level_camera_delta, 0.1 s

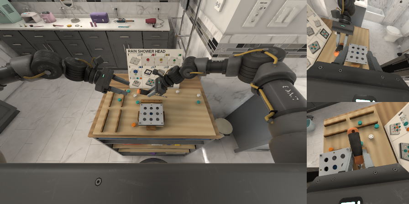R -25 502 432, -70 71 2, 2 0 100, 29. L -134 365 346, 87 50 -1, -1 0 -100, 56. Base. Head 0 54. Camera 648, 0 81 58, 100 0 0

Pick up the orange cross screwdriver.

R504463457500499512471 L500500500 B500500500
